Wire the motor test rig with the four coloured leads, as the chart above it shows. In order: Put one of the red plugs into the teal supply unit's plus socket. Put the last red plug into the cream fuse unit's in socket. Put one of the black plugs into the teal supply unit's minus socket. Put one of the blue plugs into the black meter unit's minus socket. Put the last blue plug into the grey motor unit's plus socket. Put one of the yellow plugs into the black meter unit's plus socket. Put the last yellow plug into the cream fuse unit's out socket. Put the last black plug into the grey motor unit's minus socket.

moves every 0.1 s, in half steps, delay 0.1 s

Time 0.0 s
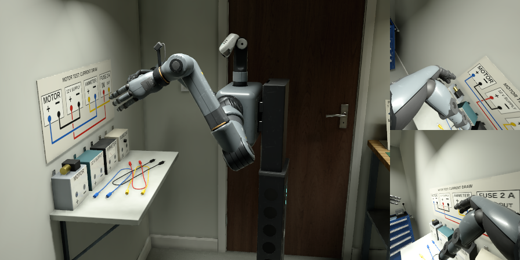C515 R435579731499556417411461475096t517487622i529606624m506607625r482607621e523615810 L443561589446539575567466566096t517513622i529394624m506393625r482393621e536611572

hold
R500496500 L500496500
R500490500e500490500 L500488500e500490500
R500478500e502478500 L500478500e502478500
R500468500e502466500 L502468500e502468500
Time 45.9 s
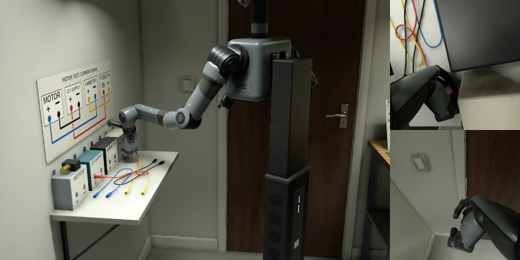C515 R531625814436577508528514595011t518527608i526565609m506544575r487540567e643579780 L413663735481561577473421556000t515466607i525445610m506455564r486457556e491603666

L496498501t506486493
L498498501t503493497i500508495
Lt499500500i500501500
L500500500t500501500i500499500
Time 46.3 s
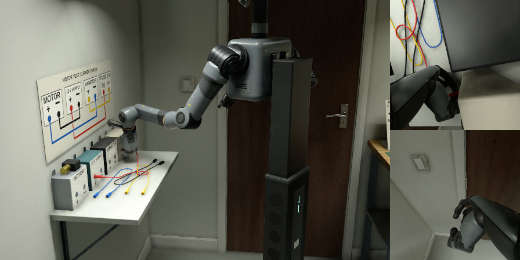C515 R531625814436577508528514595011t518527608i526565609m506544575r487540567e643579780 L413663735481561577473421556000t515466607i525445610m506455564r486457556e491603666

L504500501t500502500i500498500
L513500502499500498500t500503500i500498500
L520500504t500504500i500496500
L522500504499498498500t501506500i501490499m500501505r500502504
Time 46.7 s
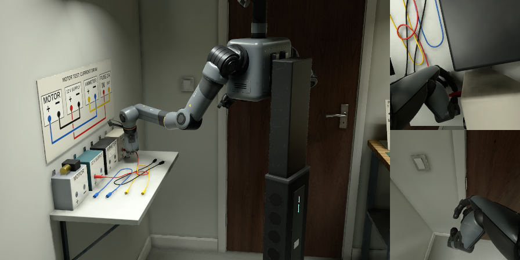C515 R530625814436577508528514595011t518527608i526565609m506544575r487540567e643579780 L415663735481561577473422556003t515469607i525443610m506455564r486457556e492604666

L523500501t502503500i501490499m500502507r500503506
L515500500499498498500t502501500i501494499m500502508r500502507
Li500499500m500500507r500501506
L500500500i500502500m500499506r500500505
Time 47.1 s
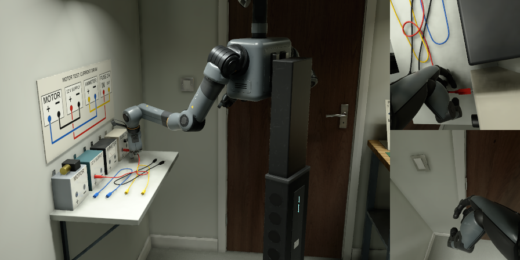C515 R531625814436577508528514595011t518527608i526565609m506544575r487540567e643579780 L418662736481562576471422556011t517472607i526433609m506457571r487459562e495605665

Lm500498505
hold
Lt500496500i499504500m500499500
Li499505500m500500499
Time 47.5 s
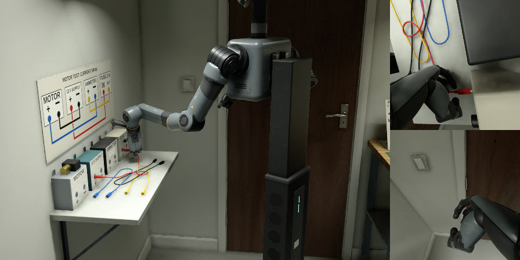C515 R531625814436577508528514595011t518527608i526565609m506544575r487540567e643579780 L418663736481562576471422556010t517472607i526435609m506456577r487459566e495605665

hold
Lt500498500i499505500
Li499505500m500500499
Lt500499500i499505500
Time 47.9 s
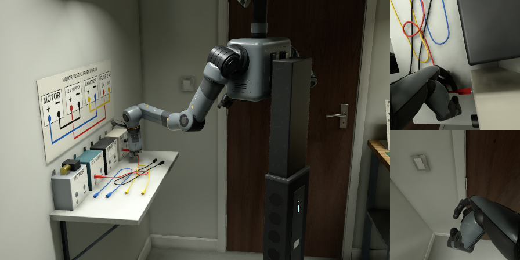C515 R531625814436577508528514595011t518527608i526565609m506544575r487540567e643579780 L418663736481562576471422556003t517468608i525441609m506456576r487459566e495605665

Lt500497500i500500499
Lt500496500i500499500
Lt500496500i500498500
Lt500496500
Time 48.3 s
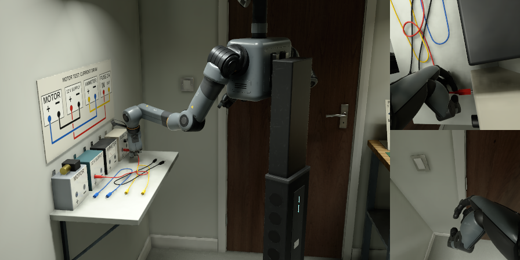C515 R531625814436577508528514595011t518527608i526565609m506544575r487540567e643579780 L418663736481562576471422556000t517465608i525442609m506456575r487459566e495605665

Lt500496500
Lt500496500
Lt500496500
Lt500496500
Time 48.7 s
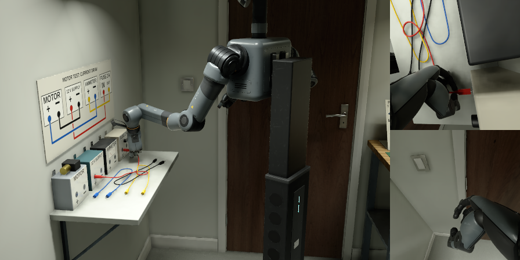C515 R531625814436577508528514595011t518527608i526565609m506544575r487540567e643579780 L418662736481562576471422556000t517461608i525441609m506456575r487459566e495605665

Lt501498498i500504498
Lt502492495i499511495m500500497r500500498
Lt503487491i499515491r500500497
Lm500500497
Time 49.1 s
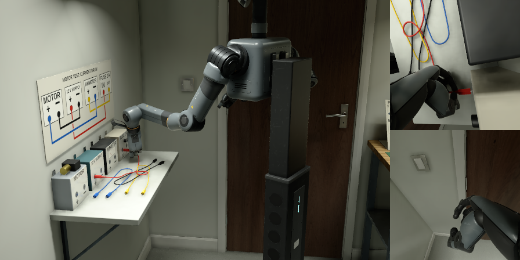C515 R531625814436577508528514595011t518527608i526565609m506544575r487540567e643579780 L418663736481562576471422556000t517459607i525444608m506456573r487459565e495605665

L498500501t503487492i499513492m500500497r500500497
L494498502t503487493m500500497r500500497
L489498504i499513492m500500497
L485498505t504485491i499515490m500500497r500500497
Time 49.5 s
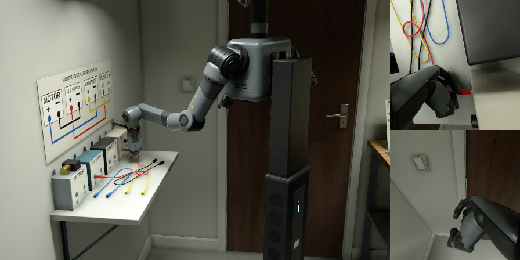C515 R531625814436577508528514595011t518527608i526565609m506544575r487540567e643579780 L418663736481562576471422556000t516458606i525445608m506456569r487459562e495605666

L481496506t505483490i499517489m500500497
L476496505t506482489i499518488m500500497r500499497
L475496506t506483489m500500497
L473494506m500500497r500499498
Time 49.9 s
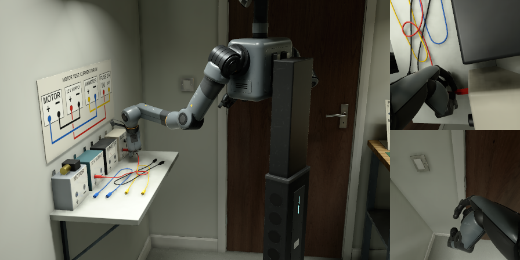C515 R531625814436576508528514595011t518527608i526565609m506544575r487540567e643579780 L417663736481562576470423556000t514456606i525444608m506456566r487459558e493604667

L471494507r500499498
hold
L475494508
hold
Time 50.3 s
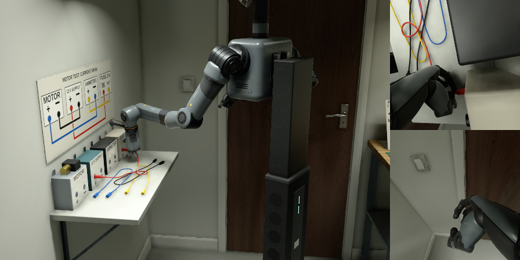C515 R532625814436576508528514595011t518527608i526565609m506544575r487540567e643579780 L416663737481562576470423556000t513455604i525445607m506455564r486458556e492603668

hold
L483494505
L489496504e495500491
L495498504
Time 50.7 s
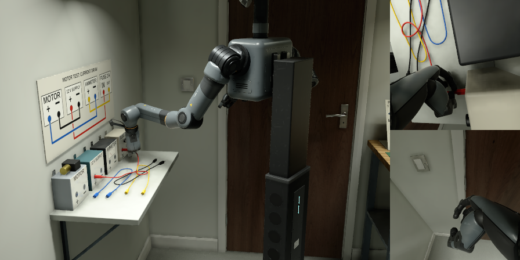C515 R531625814436576508528514595011t518527608i526565609m506544575r487540567e643579780 L416662736481562576470422556000t513455604i525445607m506456564r486458556e492603667

L501498502
L501498502
L503498501t507485491
Lm500499500
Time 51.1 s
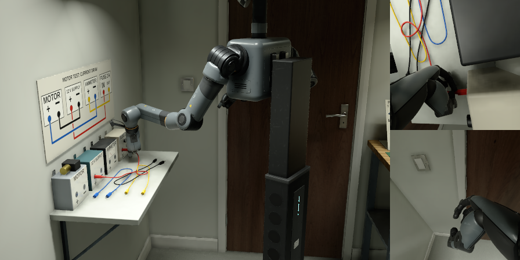C515 R530625814436577508528514595011t518527608i526565609m506544575r487540567e643579780 L416663736480562576471422556000t514454604i525446607m506456563r486458556e493604666

hold
Li499517489
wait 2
Lt505493495i499510493m500501503r500500502
L503498501t503507502i500498499m500502507r500502506
Lt501517503i501489501m500501507r500503507
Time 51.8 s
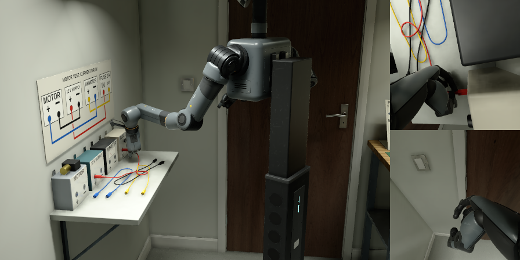C515 R530625814436577508528514595011t518527608i526565609m506544575r487540567e643579780 L417663736481562576471422556000t515454605i525446608m506455564r486458557e493604665

L504496499t501519504i501488502m500501508r500502507
L517490486t502516502i501489501m500499508r500500505
L532484473t501506500i500496501m500499507
R499500498 L540482469t501500499
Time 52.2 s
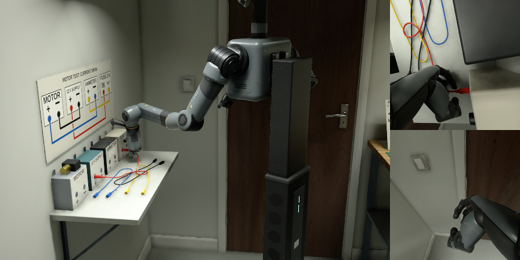C515 R531625814436577508528514595011t518527608i526565609m506544575r487540567e643579780 L418661736481562576471422556011t516473609i526434609m506457574r487460565e495605664

L544484472i500501500m500500499r500500501
L528492483
hold
L501502502i500501500
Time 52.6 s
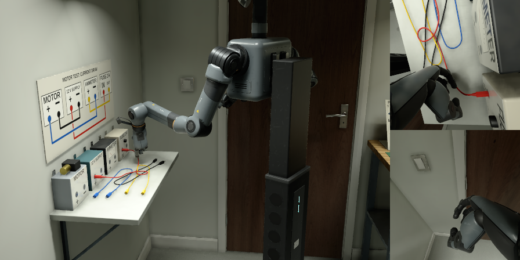C515 R531625814436577508528514595011t518527608i526565609m506544575r487540567e643579780 L426658730481562576471422556012t517473608i526434609m506456576r487460567e503610659

hold
hold
R502498499
L500498500
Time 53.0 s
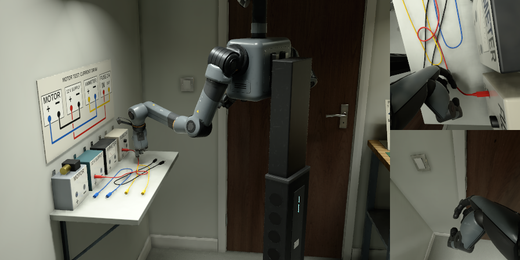C515 R530625814436577508528514595011t518527608i526565609m506544575r487540567e643579780 L426658730481562576471422556011t517473608i526435609m506456575r487460567e503610659

hold
R500500500
hold
L500502500
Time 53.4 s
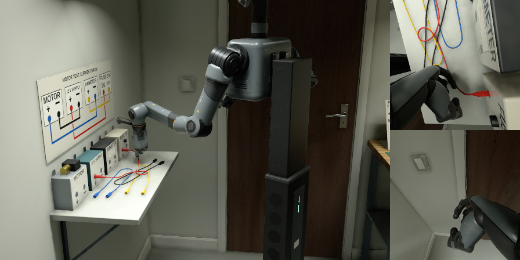C515 R531625814436577508528514595011t518527608i526565609m506544575r487540567e643579780 L426658730481562576471422556011t517473608i526435609m506456575r487460567e503610659

L500502500
hold
hold
L503496497497508505500
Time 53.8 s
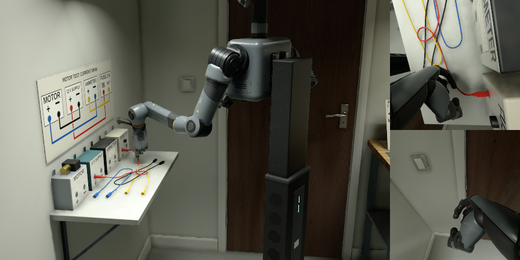C515 R531625814436577508528514595011t518527608i526565609m506544575r487540567e643579780 L426659730481562576471422556011t517473608i526435609m506456575r487460567e502610659

L506492494497516509500
L512486490496522514500
L516482491495528516500
L517484488495532516500
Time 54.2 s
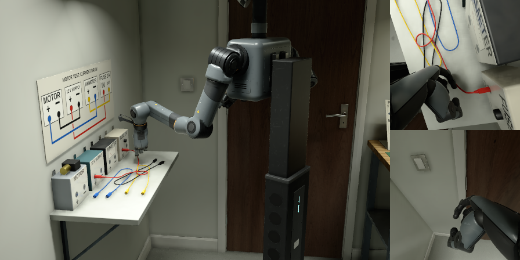C515 R531625814436577508528514595011t518527608i526565609m506544575r487540567e643579780 L428656729486562577485422561011t517473608i526435609m506456575r487460567e503610656

L515486489495532518500
L515492489493532519500e503502461
L516494491493532519500e500500460
L515496489495532518500
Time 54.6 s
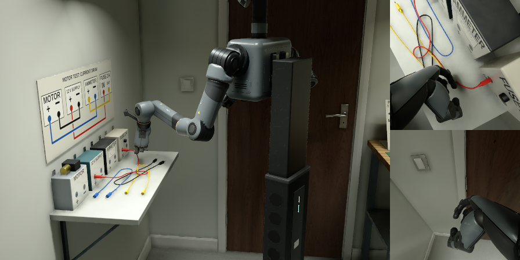C515 R531625814436577508528514595011t518527608i526565609m506544575r487540567e643579780 L432654727496565576511425565011t517473608i526435609m506456575r487460567e504611649

L517498488495532518500
L518498490495532518500
L518500490493532519500
L516498491493532519500
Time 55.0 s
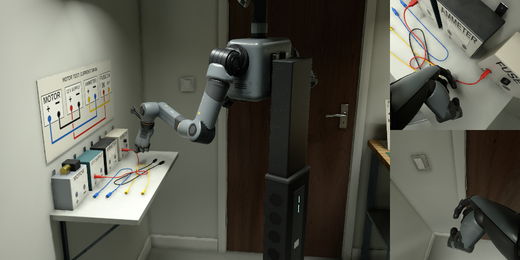C515 R531625814436577508528514595011t518527608i526565609m506544575r487540567e643579780 L436654724505568574536430562011t517473608i526435609m506456575r487460567e505611641

L515500489495532516500
L515498489495532518500
L518500490495532518500
L518498490493532519500e496488461
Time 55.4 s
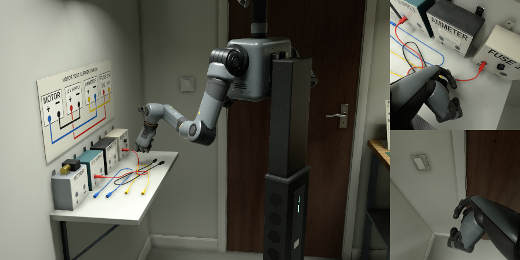C515 R531625814436577508528514595011t518527608i526565609m506544575r487540567e643579780 L439654722512572568559439553011t517473608i526435609m506456575r487460567e506609633

L518498490493532519500e494486462
L516500491495532518500e497486463
L516500491495530518500
L518498490495530518500
